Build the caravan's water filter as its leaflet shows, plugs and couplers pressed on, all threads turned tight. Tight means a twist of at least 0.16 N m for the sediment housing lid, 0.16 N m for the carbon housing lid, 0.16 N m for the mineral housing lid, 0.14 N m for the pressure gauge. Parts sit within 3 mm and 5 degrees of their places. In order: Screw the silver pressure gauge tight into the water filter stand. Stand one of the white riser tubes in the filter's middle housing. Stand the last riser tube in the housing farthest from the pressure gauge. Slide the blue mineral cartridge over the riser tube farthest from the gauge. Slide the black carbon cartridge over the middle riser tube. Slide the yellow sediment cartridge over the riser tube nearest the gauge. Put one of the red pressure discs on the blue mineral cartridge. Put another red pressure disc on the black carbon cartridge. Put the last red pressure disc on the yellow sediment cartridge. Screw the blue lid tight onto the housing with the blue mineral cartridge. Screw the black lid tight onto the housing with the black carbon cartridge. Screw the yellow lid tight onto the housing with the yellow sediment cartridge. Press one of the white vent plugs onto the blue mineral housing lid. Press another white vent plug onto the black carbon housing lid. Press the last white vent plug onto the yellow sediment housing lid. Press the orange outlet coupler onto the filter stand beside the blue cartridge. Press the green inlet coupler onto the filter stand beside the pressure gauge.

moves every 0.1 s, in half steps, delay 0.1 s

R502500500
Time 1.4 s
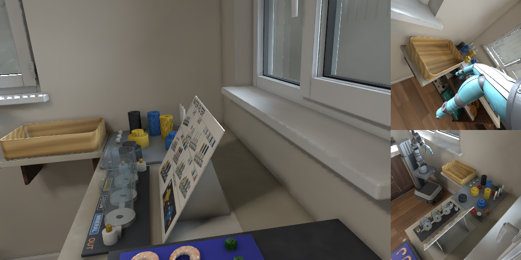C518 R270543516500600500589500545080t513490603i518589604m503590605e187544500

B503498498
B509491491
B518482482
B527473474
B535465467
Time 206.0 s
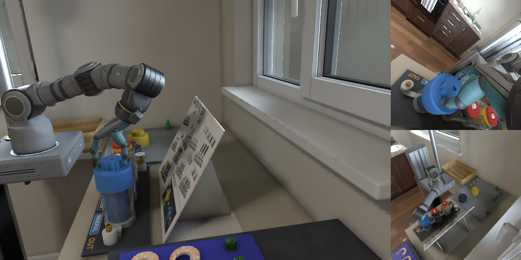C518 R446569412500600500401500512051t514507604i519571605m503571605e422525471

R500500500t500498500i500502500m500502500
Rt499492500i500508500m500509500
Rt499492500i499511500m500509500
Rt499494500i499506500m500505500
Rt499498500i499500500
R500496500500484500500
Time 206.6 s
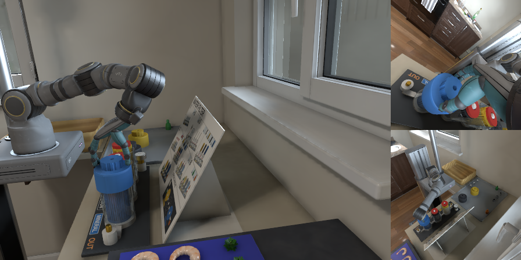C518 R446569412500600500401500512067t513499605i518580606m503579606e422525471

R502490500500452500500
R502486500500416500500t500501500
R502490502500386500500
R500494502500368500500
R500498502500360500500
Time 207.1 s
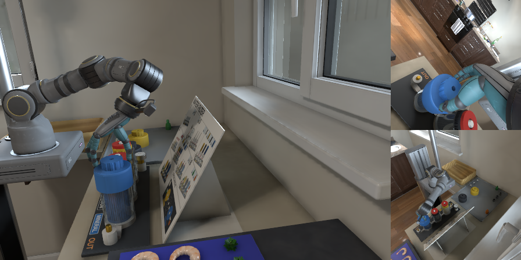C518 R447567412501600501413501452066t513500605i518579606m503579606e420519489

R500498502498360500500
R500498502498360500500
R500500502498360500500
R498500502498358500500
R500502500498368500500
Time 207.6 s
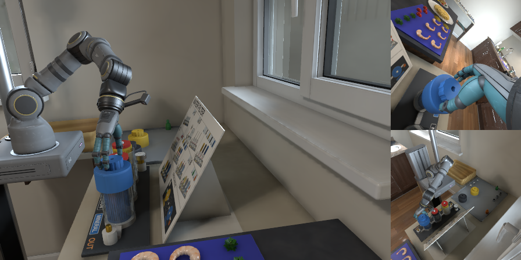C518 R446567412500600501500501400066t513500605i518579606m503579606e403497500

R500502500498386500500
R502500500498402500500
R502498500500412498500
R500494500500416498500
R500492498500418498500
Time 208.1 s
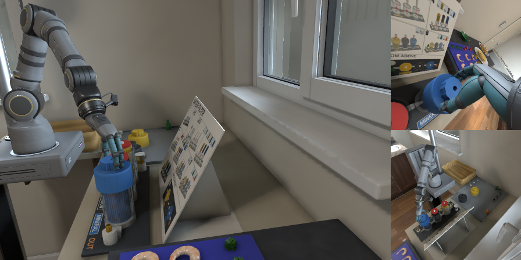C518 R446568412499600501570501429066t513500605i518579606m503579606e381481478

R500492500500418498500
R502496500500404498500
R502498500500386498500
R502500498500370498500
R502500498502362498500
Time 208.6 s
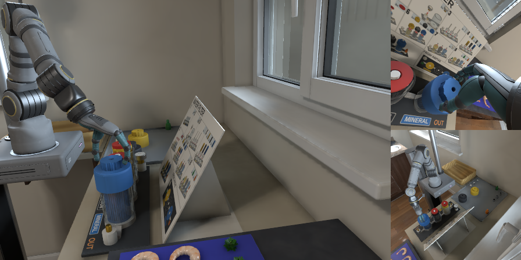C518 R446567412499600499600501497066t513500605i518579606m503579606e380483466

R500502500502360498500
R498502500502358500500e567570422
R498502500502360500500
R498502500502360500500
R498506498502372500500
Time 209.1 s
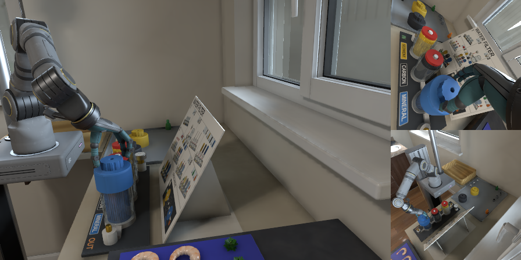C518 R446567412500600500550500587066t513500605i518579606m503579606e394497450

R498512498502388500500
R500512500500422500500
R502508500500458500500
hold
R500498500
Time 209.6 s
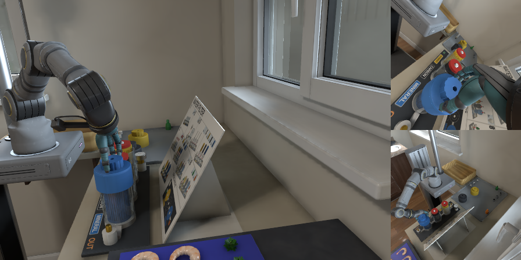C518 R446569412500600500497500600066t513500605i518579606m503579606e400508444

hold
Rt500501500m500499500
Rt500506500i500495500m500494500
Rt500512500i500489500m500488500
Rt500512500i500489500m500488500
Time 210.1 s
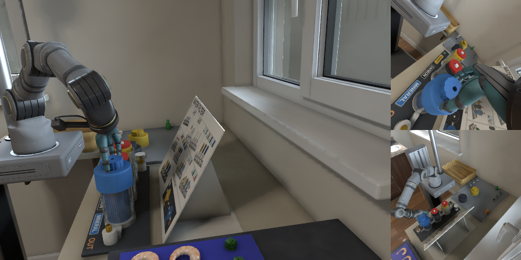C518 R446569412500600500497500600055t513506605i518573606m503573606e400508444

Rt500509500i500490500m500495500
Rt500501500i500500499
Rt500512499i500494499m500496499
Rt501523497i499487498m500492498
Rt502528495i499483498m501490498
R502500502500524500500
R502500502500556500500t503529494i500482497m501489498
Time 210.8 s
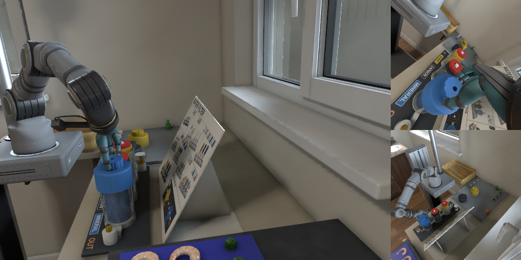C518 R446569412500600500500500600046t512509605i518568605m503568605e400508444

R502500502500592500500
R502500502500618500500
R502500504500632500500e450418561
R502500504500638500500
R502500502500640500500
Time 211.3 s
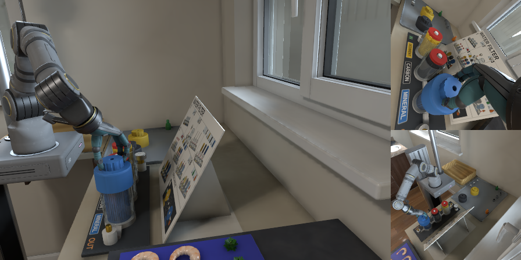C518 R446569412500600500575500566046t513509605i519567605m504567606e390492454

R502500502502640500500
R502500502502640500500
R502502504500640502500
R502502504500626502500
R502502502500606500500
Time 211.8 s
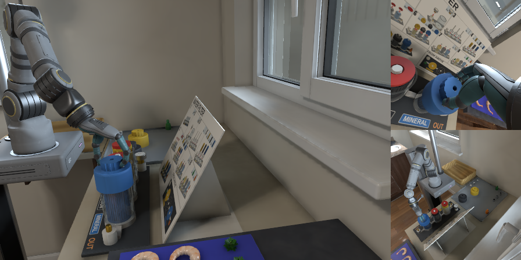C518 R446569412499600501594501466046t511510605i519568605m504568606e379481470

R502502502500590500500t505528494i498482497m500488497
R502504502500584502500
R504504502498584502500e570522591
R504502502498588502500
R504500502498594504500
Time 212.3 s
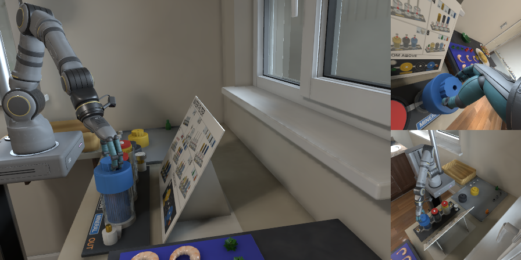C518 R446569412501600502552501415046t514510605i517568605m503568605e387483485

R504500500498610504500
R504500500498626504500
R504500500498636504500
R504500500500640504500
R504502500500640502500
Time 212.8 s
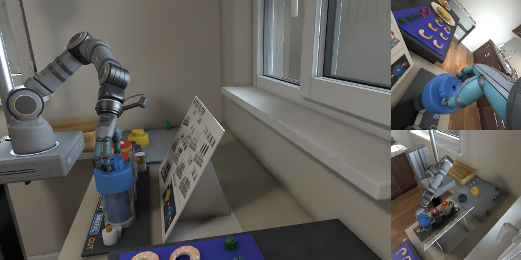C518 R446569412501600501462501407046t514509605i517568605m503568605e412508502

R502502500500640502500
R502502500500640504500
R502502500502636504500
R502502500504622502500
R500502500504598502500
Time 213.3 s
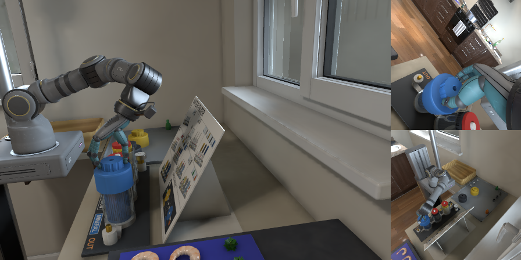C518 R446569411501600499401501485046t513510605i517569605m503568605e422523479

R500500502502560502500
hold
hold
hold
Rt501525495i500483497m501490498
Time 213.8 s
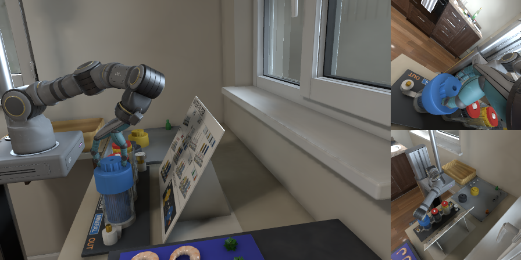C518 R446569412500600500401500512048t514509605i518569606m503569606e422525471

Rt500512499i500492500m500496500
Rt500499500i499500500m500501500
Ri500501500
Rt500499500i500501500m500502500
Rt500498500i500502500m500502500
Rt500497500i500504500m500504500
Rt499491500i500509500m500509500
Rt499493500i500507500m501507500
hold
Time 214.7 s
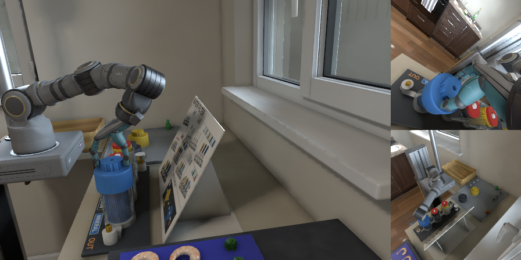C518 R446569412500600500401500512065t513500605i518578606m503577606e422525471

Rt499500500
R500496498500478500500
R502488498500446500500
R502486500500408500500
R502490502500382500500
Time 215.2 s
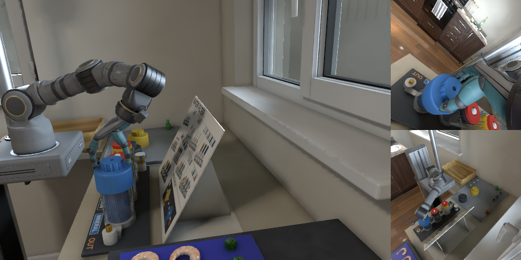C518 R446568411500600500401500485066t513500605i518579606m503578606e422522478

R502496502500366500500
R502498502500360500500
R500498502498358500500e436420596
R500500502498358500500
R498500502498358500500
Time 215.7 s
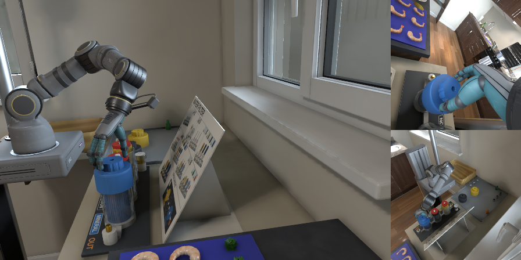C518 R447567412500600501463501407066t512500605i518579606m504578606e411506501

R500502502498360500500
R500502502498374500500
R500502500498390498500
R500500500500404498500
R500496500500412498500
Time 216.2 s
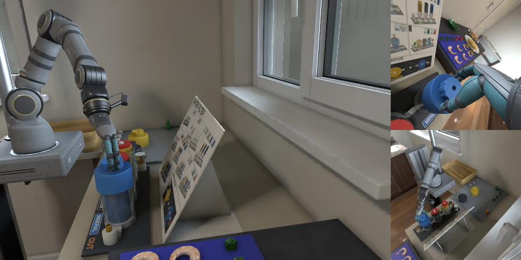C518 R446569412499600501552501415066t512500605i518579606m504578606e387483486

R500492500500418498500
R500492498498420498500
R502494500500420500500
R502496500500404500500
R504498500502386498500e527522448
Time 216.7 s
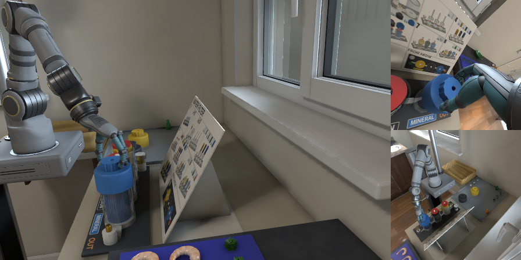C518 R446568412499600500592501462066t512500605i518579606m504578606e377480471

R502500498500370496500
R502500498502362496500
R500500498500358498500
R498502500502358500500
R498502500500358500500
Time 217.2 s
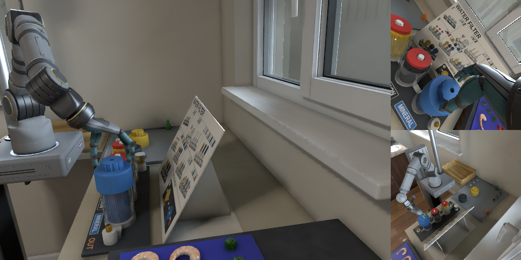C518 R446567412500600500580500560066t512500605i518579606m504578606e388490455

R498502500500360500500
R498506500500372500500
R498512500502390502500
R500512500502426502500
hold
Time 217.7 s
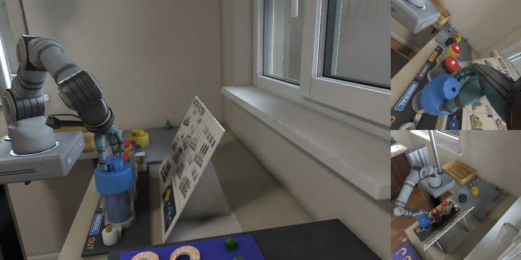C518 R446569412500600501502499600066t512500605i518579606m504578606e399507444

hold
hold
Rt500499500i500499500m500499500
Rt500505500i500494500m500493500
Rt500510500i500489500m500488500
Ri500489500m500488500
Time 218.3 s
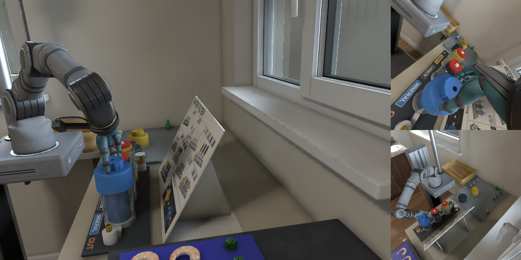C518 R446569412500600501498499600063t513500605i517577606m504576606e400508444

Rt500509500i500491500m500495500
Rt500499500i500499500m500499500
Rt501510499i500494499m500495498
Rt501521497i500487498m500492498
Rt502527495i500483497m500490497
R500498500500526500500
R500498502500558500500t502527494i499481496m501487497
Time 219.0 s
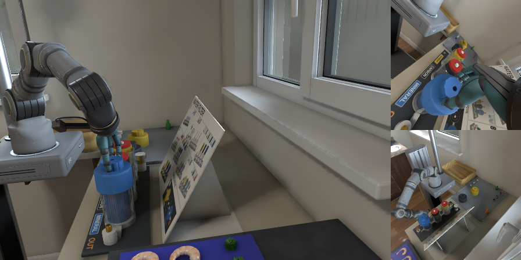C518 R446570412500600500501500600046t513509605i518568605m503568605e400508444

R500498502498596500500e464434532
R502498502498620500500
R502498502500634500500
R500498502500640500500
R500498500500640500500
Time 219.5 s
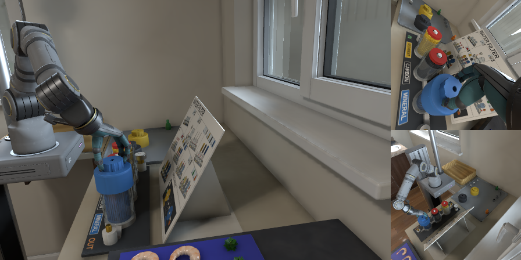C518 R446570412500600500577500564046t512508604i518567605m504567605e390492454

R500498502500640500500
R500498502500640500500
R500500502500638500500
R500500502500624500500
R500500502500604500500
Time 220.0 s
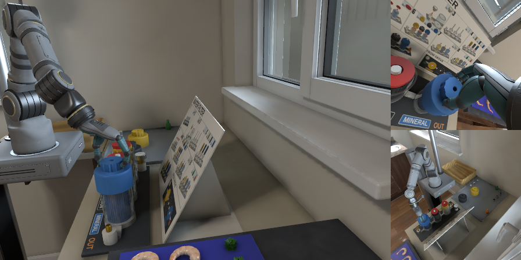C518 R446570412500600501594500465046t511509604i518567605m503568605e379481469

R500500502500588502500
R502502504500582502500
R502502504500582502500e568522591
R502500502498584502500
R502498502498590504500
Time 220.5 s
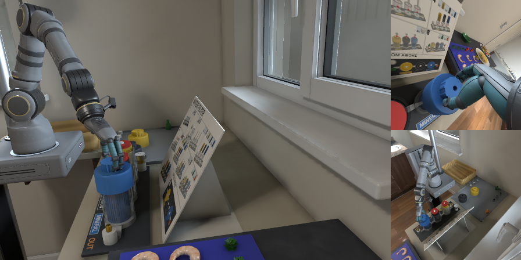C518 R446570412501600502553501415046t512509604i518568605m504568605e388483485

R502498502498606504500
R502498502498624504500
R504498502498636502500
R504500502500640502500
R504500502500640502500
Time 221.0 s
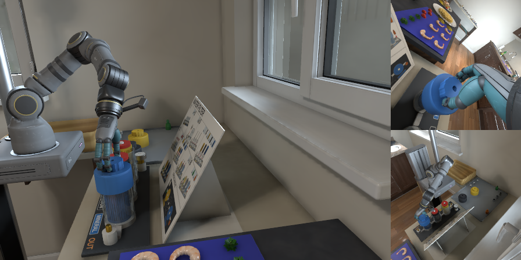C518 R446570411501600500464501407046t512509604i518568605m504568605e412508502

R502500502502640502500t504527495m500488498
R502500502502640504500
R502500502502638502500
R502500502502624502500t508527495m500487497
R500500504502604502500
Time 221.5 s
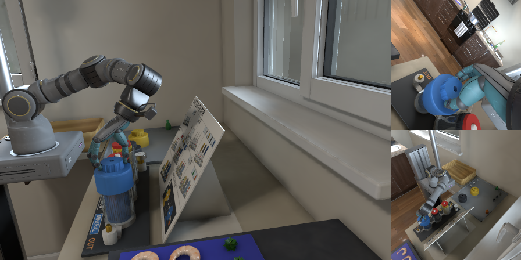C518 R446570411501600499402501483044t503511603i520567605m504569606e422523480

R500498506504566502500t518526495m500486497
Rt524526496m499485497
Rt528526496
hold
Rt528523497i494484497
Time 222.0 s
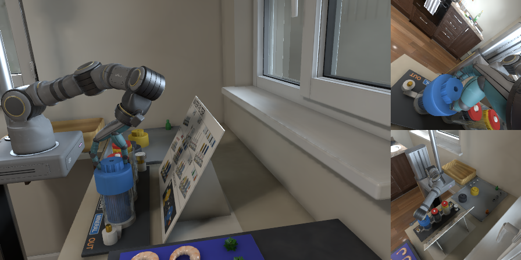C518 R446570411500600500400500509042t498512602i522566605m504568606e422525471

Rt519516500i496488498m499491498
Rt505504501i498497500m500498500
Rt499500500i499500500m501501500
Rt500499500i499501500m501502500
Rt500498500i500501500m501502500
Rt501497500i500501500m501502500
